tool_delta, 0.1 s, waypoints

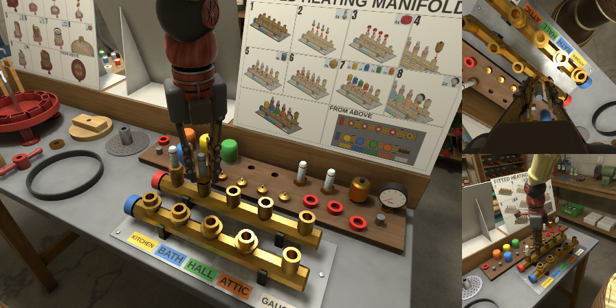R -59 361 428, 0 100 0, -96 0 -27, 25. Base. Camera 1322, -1 60 80, 100 2 0

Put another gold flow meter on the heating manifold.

R499500500500500512511 B500500500
